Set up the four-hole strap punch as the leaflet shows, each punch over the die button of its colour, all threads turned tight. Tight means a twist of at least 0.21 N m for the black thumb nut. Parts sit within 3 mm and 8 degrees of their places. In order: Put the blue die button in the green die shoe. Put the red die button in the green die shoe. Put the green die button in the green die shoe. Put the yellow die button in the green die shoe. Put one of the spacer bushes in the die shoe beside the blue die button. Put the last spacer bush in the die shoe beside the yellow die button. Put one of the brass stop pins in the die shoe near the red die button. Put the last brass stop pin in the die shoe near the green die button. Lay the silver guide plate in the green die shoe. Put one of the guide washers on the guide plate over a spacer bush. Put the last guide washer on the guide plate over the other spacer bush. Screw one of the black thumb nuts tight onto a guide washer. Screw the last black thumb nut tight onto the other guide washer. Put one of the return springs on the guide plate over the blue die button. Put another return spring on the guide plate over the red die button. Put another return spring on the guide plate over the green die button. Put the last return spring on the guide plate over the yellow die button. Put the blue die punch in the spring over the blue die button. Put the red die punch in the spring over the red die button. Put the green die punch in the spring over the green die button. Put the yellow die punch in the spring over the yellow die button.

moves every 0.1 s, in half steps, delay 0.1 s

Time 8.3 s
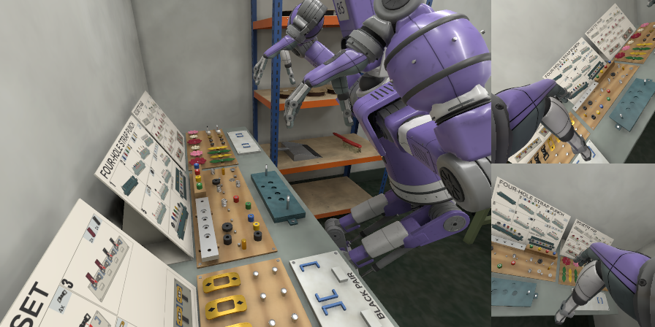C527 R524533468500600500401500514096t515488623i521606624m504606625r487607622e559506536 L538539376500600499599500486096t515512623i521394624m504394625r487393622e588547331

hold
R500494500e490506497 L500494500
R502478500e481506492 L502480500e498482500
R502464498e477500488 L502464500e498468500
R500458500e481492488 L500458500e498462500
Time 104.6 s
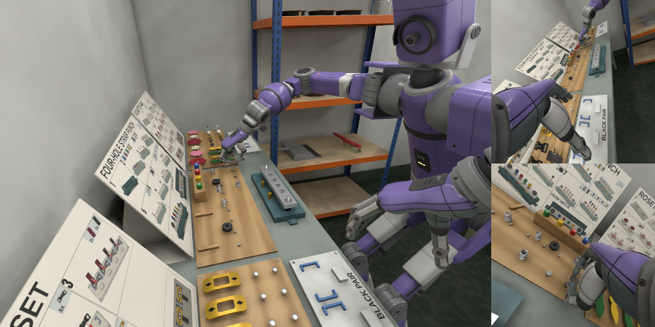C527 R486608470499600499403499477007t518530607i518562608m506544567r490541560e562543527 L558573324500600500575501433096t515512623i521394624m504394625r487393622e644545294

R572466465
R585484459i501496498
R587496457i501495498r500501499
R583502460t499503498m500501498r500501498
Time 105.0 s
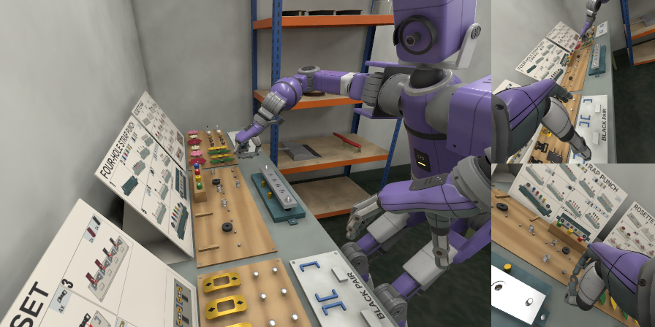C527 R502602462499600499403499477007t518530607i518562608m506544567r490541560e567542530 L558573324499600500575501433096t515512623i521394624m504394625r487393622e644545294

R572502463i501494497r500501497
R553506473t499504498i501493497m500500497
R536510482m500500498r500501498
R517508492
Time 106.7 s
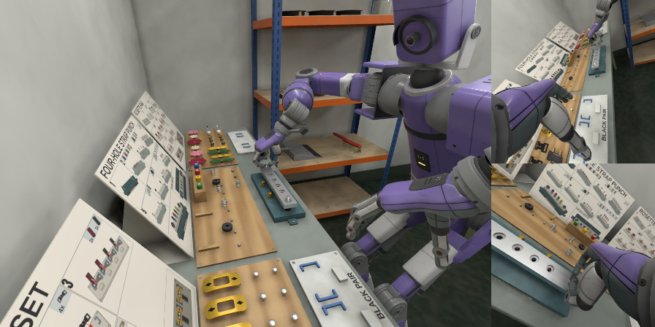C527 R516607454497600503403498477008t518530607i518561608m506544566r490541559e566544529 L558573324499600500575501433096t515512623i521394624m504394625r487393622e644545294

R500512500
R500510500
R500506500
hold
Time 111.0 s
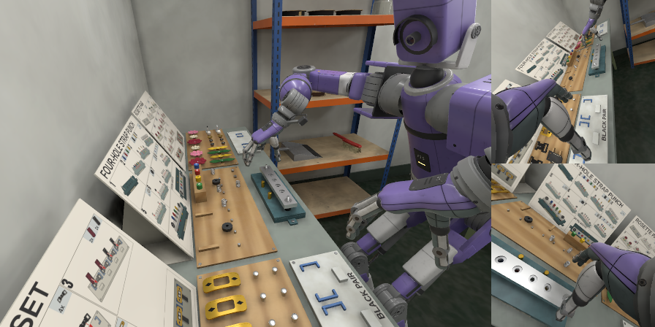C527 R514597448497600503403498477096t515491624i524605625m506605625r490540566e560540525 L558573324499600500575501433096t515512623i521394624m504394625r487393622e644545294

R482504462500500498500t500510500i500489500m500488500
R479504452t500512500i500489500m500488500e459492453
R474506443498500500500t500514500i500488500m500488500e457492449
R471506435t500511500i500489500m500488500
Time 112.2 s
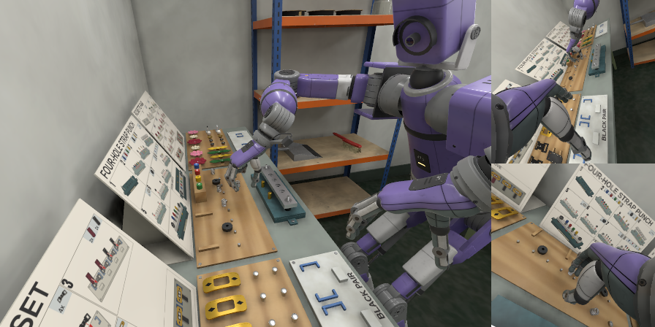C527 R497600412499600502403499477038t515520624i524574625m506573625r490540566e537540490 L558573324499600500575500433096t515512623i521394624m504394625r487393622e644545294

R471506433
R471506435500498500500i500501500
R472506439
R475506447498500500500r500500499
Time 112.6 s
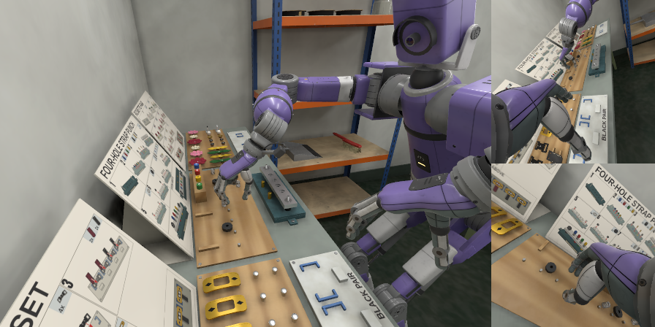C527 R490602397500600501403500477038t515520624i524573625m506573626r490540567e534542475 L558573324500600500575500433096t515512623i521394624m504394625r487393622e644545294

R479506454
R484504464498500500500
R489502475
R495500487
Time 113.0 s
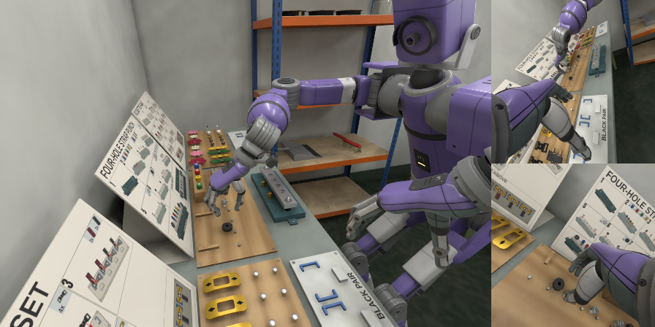C527 R485603387501600501403501477038t515520624i524573625m506573626r490540566e533544464 L558573324500600500575500433096t515512623i521394624m504394625r487393622e644545294

hold
hold
hold
hold
R500514500
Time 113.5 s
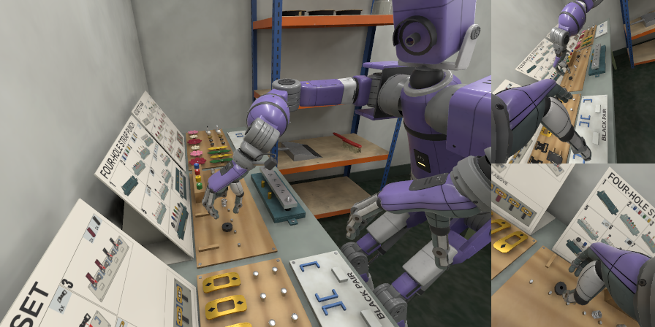C527 R485603385500600500403500477038t515520624i523573625m506573626r490540566e533544463 L558573324499600500575501433096t515512623i521394624m504394625r487393622e644545294

R500530500
R500546500
R500552500t500502500i500498500m500496499
R500544500t500504500i500496500m500494499
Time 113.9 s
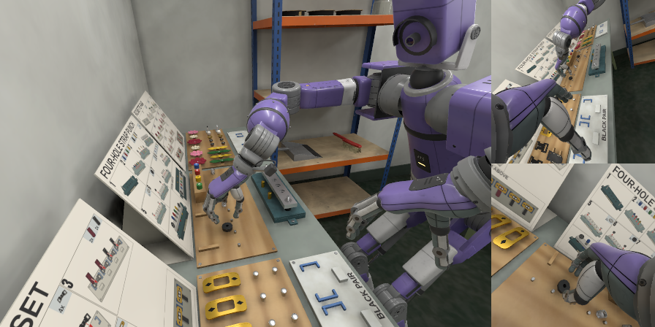C527 R485608385500600500403500477038t515520624i523573625m506573626r490540566e533547462 L558573324499600500575501433096t515512623i521394624m504394625r487393622e644546294

R500528500t500504500
R500512500t500504500i500496500m500495500
Rt500504500i500496500m500496500
Ri500496500m500496500
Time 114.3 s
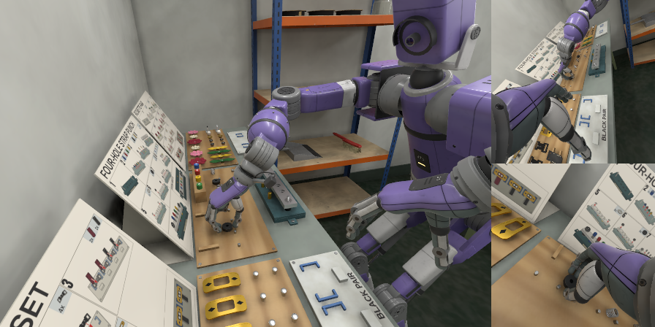C527 R485615385500600500403500477029t515524624i523569625m506567625r490540566e534551461 L558573324499600500575501433096t515512623i521394624m504394625r487393622e644546294

Rt500504500i500496500m500495500
Rt500499500i500496500m501500500
Rt500503500i500499500m500499500
Rt500509498i500498499m500497498r500500498
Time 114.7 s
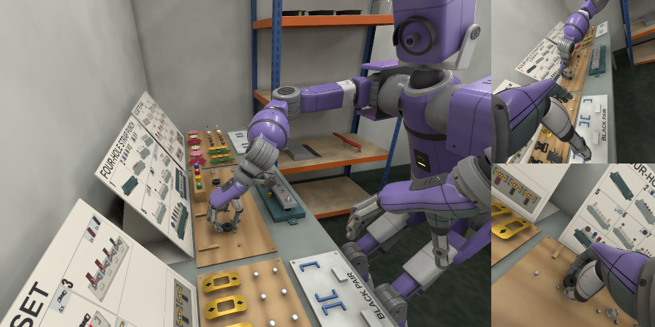C527 R485615385500600500403500477024t515526625i524566625m506564626r490540566e534551461 L558573324499600500575501433096t515512623i521394624m504394625r487393622e644546294

Rt501515496i499496498m500494497r500500497
Rt501514496i499494498
R500498500t501514496i499493498m500493498r500500497
R500484500r500500497
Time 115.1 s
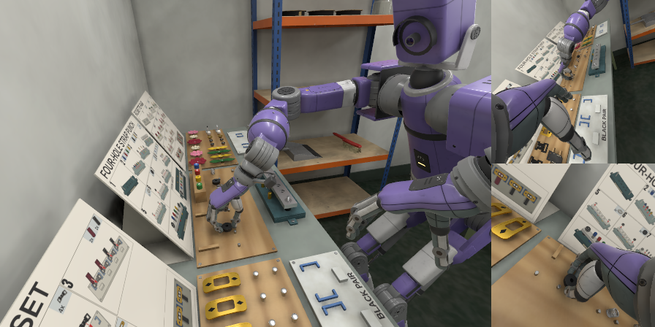C527 R485615385500600500403500477022t515528624i524566625m507564625r490540563e534551461 L558573324499600500575501433096t515512623i521394624m504394625r487393622e644546294

R502464500
R508442503500498500500r500500497e497460510
R517428508500494500500
R542434519500486500500
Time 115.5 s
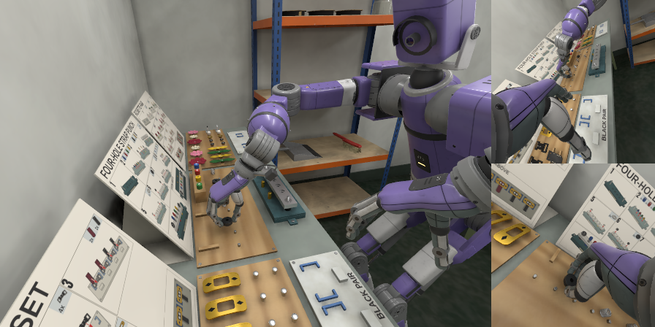C527 R485608386500600500403500476021t515528624i524566625m507564625r490540560e533546463 L558573324499600500575501433096t515512623i521394624m504394625r487393622e644545294

R571452530500478500500r500501498
R588474539500474500500
R594492542500472498500
R594500540500472498500t502513496i499492498r500501499
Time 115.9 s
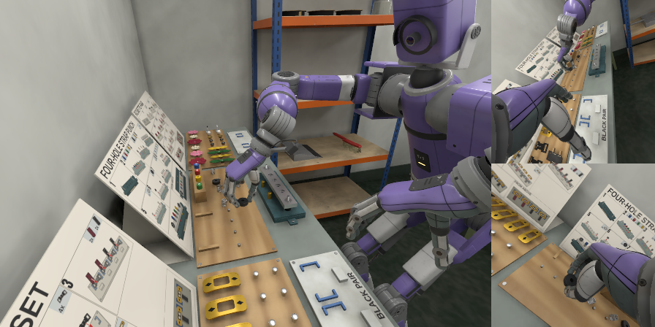C527 R499597391499600500407499463021t515528624i524566625m507564625r490541557e534539475 L558573324499600500575501433096t515512623i521394624m504394625r487393622e644545294

R596502540500472498500
R591502538502474498500
R581502535502474498500t502513497r500501499
R562508527500472498500
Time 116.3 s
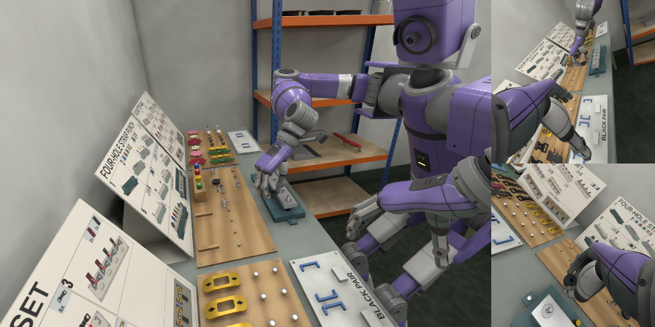C527 R517597398499600500415499447021t515528624i524565625m507564625r490542556e537539488 L558573324499600500575501433096t515512623i521394624m504394625r487393622e644545294

R541512516500474498500
R521510508500484498500
hold
hold
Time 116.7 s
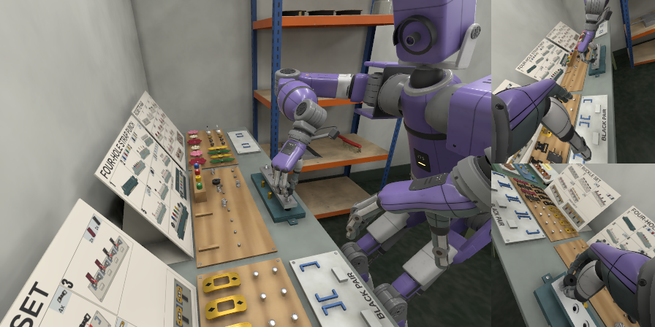C527 R528599403500600500427500432021t516528624i524565625m507563625r490543556e539540495 L558573324499600500575501433096t515512623i521394624m504394625r487393622e644545294

hold
R500502500
R500506500
R500510500
R500510500
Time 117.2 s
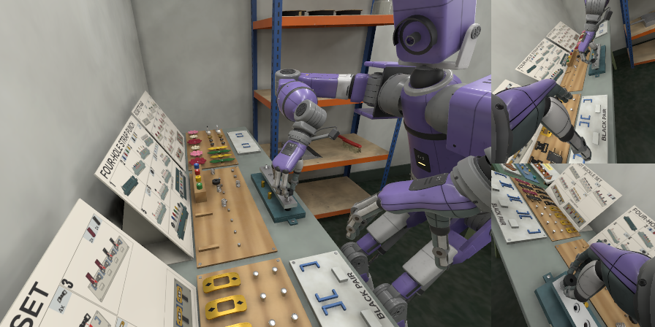C527 R529599403500600500427500431021t516528624i524565625m507563625r490543556e539540495 L558573324499600500575501433096t515512623i521394624m504394625r487393622e644545294

R500512500
R500512500
R500510500e500498500
R500506500
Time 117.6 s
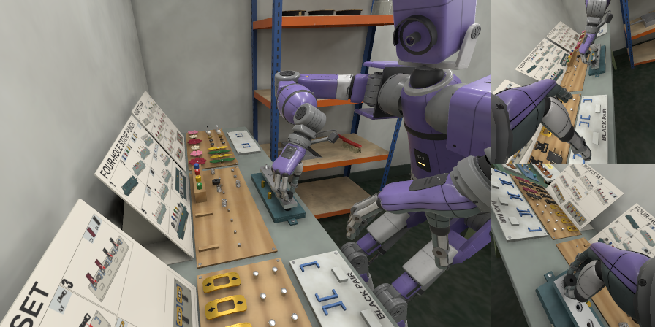C527 R529602403500600500427500431021t516528624i524565625m507563625r490543556e539542495 L558573324499600500575501433096t515512623i521394624m504394625r487393622e644545294

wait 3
R500502500t501510498i499496499m500496499
Rt500503500i500499500m500499500
R500504500t500499500i500501500m500501500
Rt500499500i500501500m500501500
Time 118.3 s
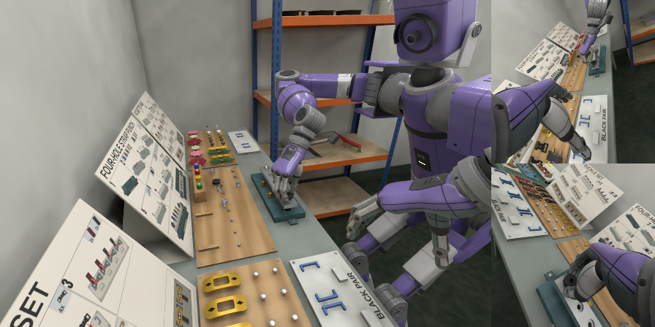C527 R529602403500600500427500431022t515527624i524565625m507563625r490543556e539541495 L558573324499600500575501433096t515512623i521394624m504394625r487393622e644545294

R496504496t500498500i500502500m500502500
R495502489t500498500i500503500m500503500
R493502487t500494500i500507500m500509500r500499502
R492502485t501494499i500507500m500510500r500499505
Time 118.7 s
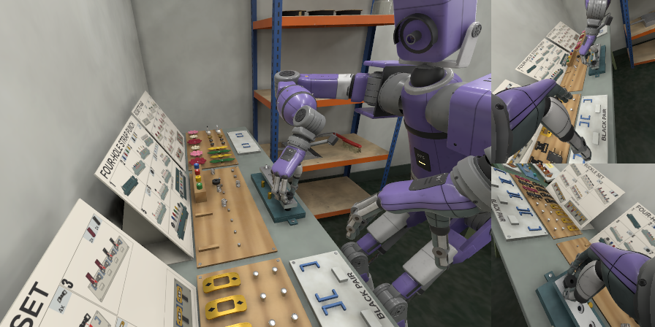C527 R528603402500600500427500431029t515522625i524567625m507565625r490543556e539541494 L558573324499600500575501433096t515512623i521394624m504394625r487393622e644545294

R497502476t501495499r500499506
R502502464t502499499i500503500r500499505
R492500459t503503500r500499505
R474500465t503507500r500499504
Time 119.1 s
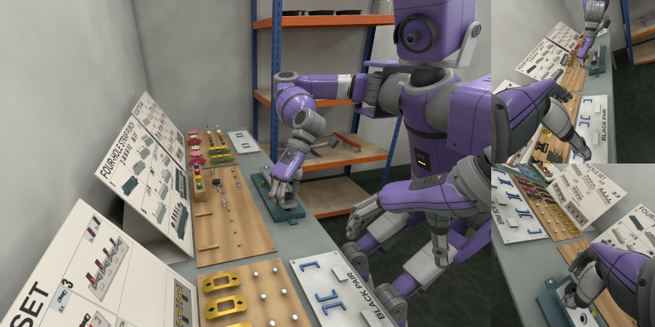C527 R528603398500600500427500431049t514510624i524574625m507575625r490542562e537542489 L558573324499600500575500433096t515512623i521394624m504394625r487393622e644545294

R461500484t501509500r500499503
R457502504t498510499
R465502524t495508499
R484502541t493504500
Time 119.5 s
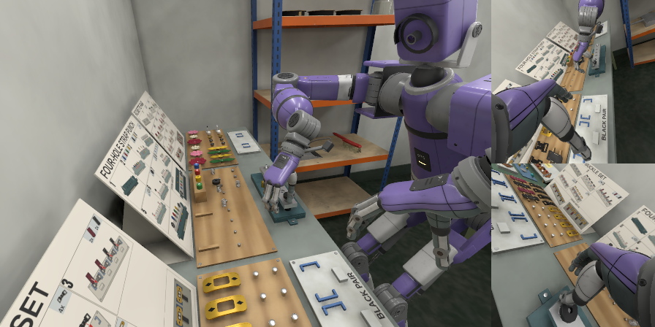C527 R521603393500600500427500431042t521518624i524575625m507575625r490540566e536542485 L558573324499600500575501433096t515512623i521394624m504394625r487393622e644545294

R507502545t493499501
R526504537t495495501
R540504518t497491501
R544504499t501489501
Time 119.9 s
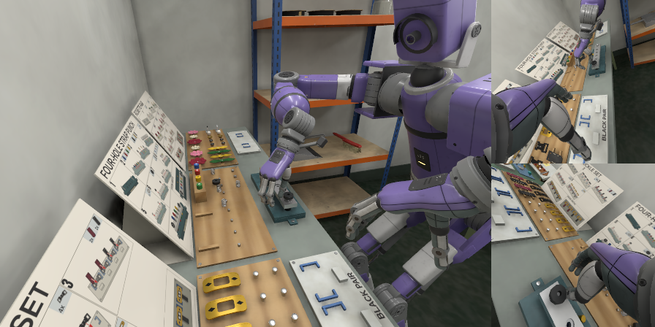C527 R521603401500600500427500432033t512527623i524575625m507575625r490540566e538542493 L558573324499600500575501433096t515512623i521394624m504394625r487393622e644545294

R537502476t505490502
R520500460t509494502e486498460
R494500457t511500501e487492454
R474500465t509506500e491498469
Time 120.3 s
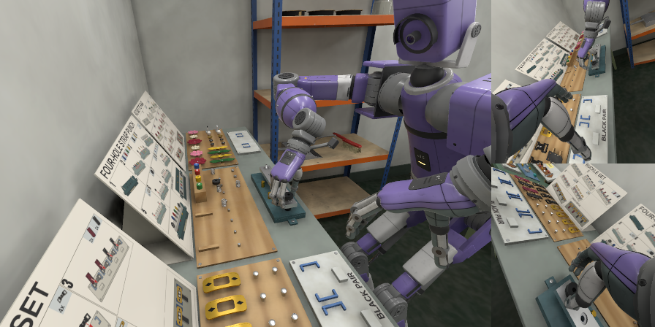C527 R527604399500600500427500431049t507511624i524575625m507575625r490540566e537543489 L558573324499600500575500433096t515512623i521394624m504394625r487393622e644545294

R461500484t505510500e497500490
R457500504t500511499
R467502525t497509499
R484502539t494505499
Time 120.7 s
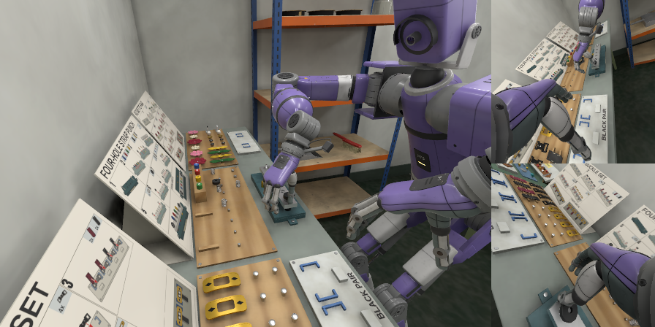C527 R521604393500600500427500431044t523516625i524575625m507575625r490540566e536542485 L558573324499600500575501433096t515512623i521394624m504394625r487393622e644545294

R506502543t492500500
R526504539t492494501
R540506522t494489502
R546506499t499486502
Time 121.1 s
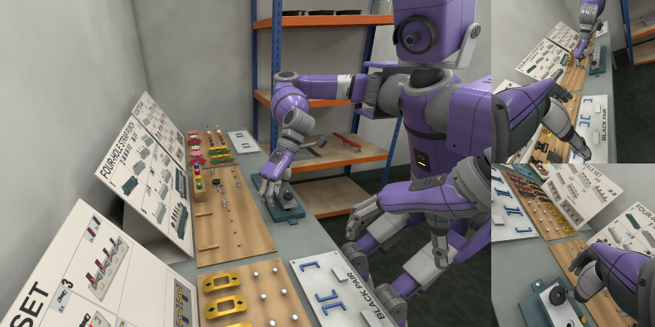C527 R521603401500600500427500432030t513530622i524575625m507575625r490540566e538542493 L558573324500600500575501433096t515512623i521394624m504394625r487393622e644545294

R539504476t504487502
R520500460t509492501
R496500457t511499501
R474500463t509505501
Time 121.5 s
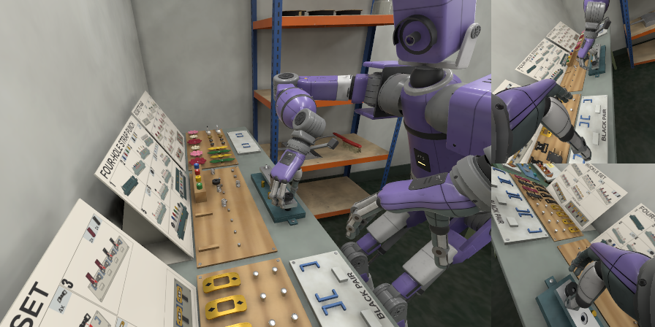C527 R527604398500600500427500431051t509509624i524575625m507575625r490540566e537543489 L558573324499600500575501433096t515512623i521394624m504394625r487393622e644545294

R462500482t505509500
R457500504t501511500
R467500525t497510499e506488523
R484502541t494506500e510492537
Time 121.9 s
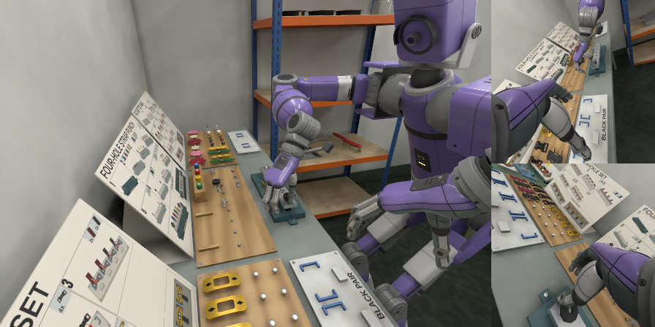C527 R521604393500600500427500431046t523515625i524575625m507575625r490540566e536543485 L558573324499600500575501433096t515512623i521394624m504394625r487393622e644545294

R505504545t492501500
R526504541t491495501
R542504521t493489501
R546504499t498485502
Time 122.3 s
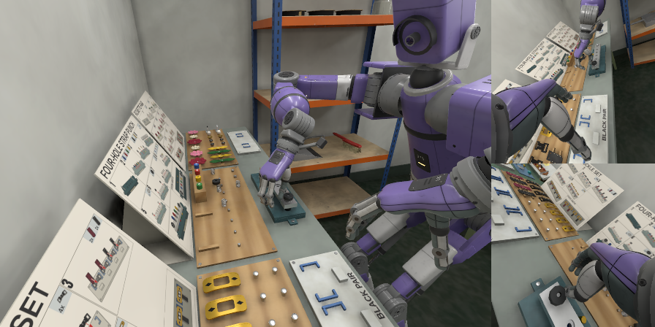C527 R521604401500600500427500432029t514531622i524575625m507575625r490540566e538542493 L558573324500600500575501433096t515512623i521394624m504394625r487393622e644545294

R537504476t504486502
R522502460t509491501
R496500457t511498501
R474500463t509505500
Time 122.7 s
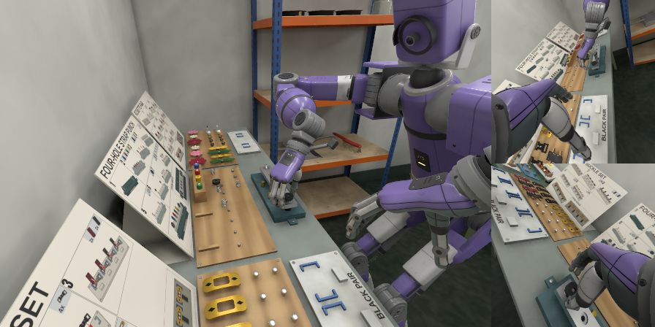C527 R528604398500600500427500431051t509509624i524575625m507575625r490540566e537543489 L558573324499600500575501433096t515512623i521394624m504394625r487393622e644545294

R460500482t505509500
R457500504t501512500
R467500525t497511500
R482502540t494507500
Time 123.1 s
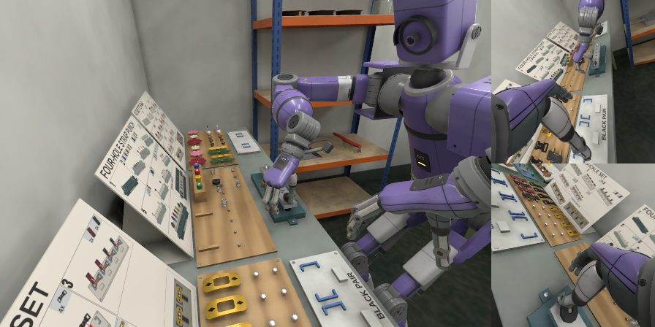C527 R521604393500600500427500431046t523514624i524575625m507575625r490540566e536543485 L558573324499600500575501433096t515512623i521394624m504394625r487393622e644545294

R505504545t492501500
R528504539t491495500
R542506521t494490501e506496519
R546506499t499486502
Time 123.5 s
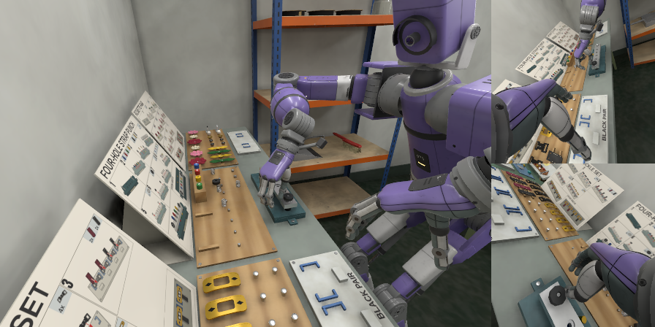C527 R521604401500600500427500432030t513530623i524575625m507575625r490540566e538543493 L558573324500600500575501433096t515512623i521394624m504394625r487393622e644545294

R537504476t504487502
R522502460t509492501
R496500457t512499501
R474500463t511506500
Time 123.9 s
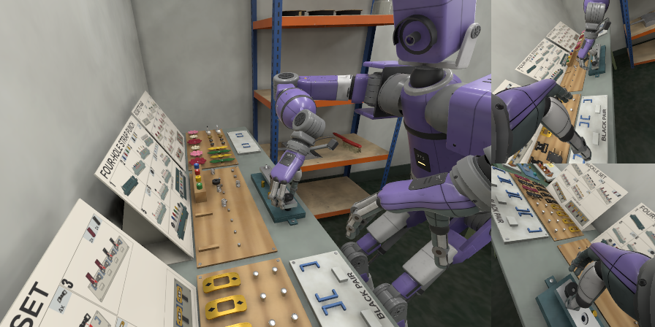C527 R527605398500600500427500431052t508509624i524575625m507575625r490540566e537543489 L558573324499600500575501433096t515512623i521394624m504394625r487393622e644545294

R460500482t506509500
R459500506t501511500
R467500527t497510500
R484502541
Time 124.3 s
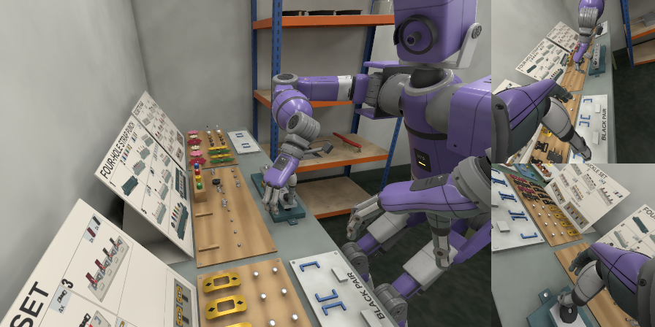C527 R521604393500600500427500431044t524516624i524575625m507575625r490540566e536543485 L558573324499600500575501433096t515512623i521394624m504394625r487393622e644545294

R505504545t492500500
R528504537t492495500
R542506523t491488501
R549506509t493479503
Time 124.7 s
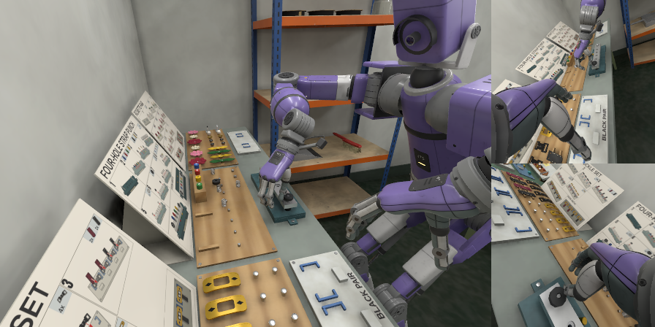C527 R520604400500600499427499432025t518535621i524575625m507575625r490540566e538543492 L558573324500600500575501433096t515512623i521394624m504394625r487393622e644545294

R545504511t497471505
R541504516t501465506
R535504516t503459506
Rt506455506
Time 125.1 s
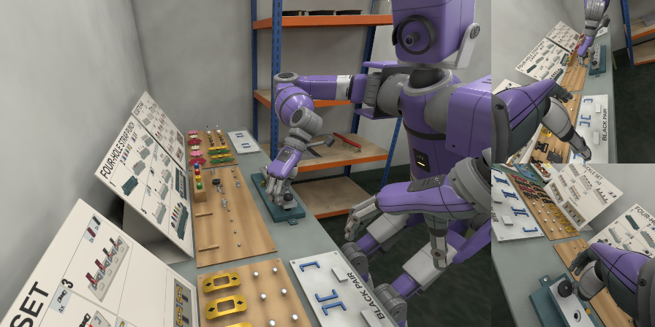C527 R526602402498600499427498432018t505542618i524575625m507575625r490540566e538542494 L557573324500600500575500433096t515512623i521394624m504394625r487393622e644545294

Rt513473501
Rt507505501
Rt503517500
Rt500517500
